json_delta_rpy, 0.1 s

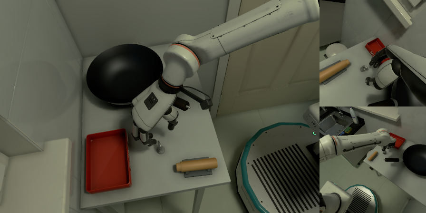R 683 -184 896, -13 -4 -99, 98 15 -14, 51, tips 21 30 177, 34 102 178, 9 103 178, -14 57 94, -31 56 84. Base. Camera 753 179 1611, -12 -53 -84, -94 33 -8

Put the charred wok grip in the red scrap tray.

{"arm": {"position": {"x": -6.9, "y": -10.5, "z": 9.2}, "rotation": {"roll": -1.2, "pitch": 4.4, "yaw": 4.6}, "grip": 0.38}}
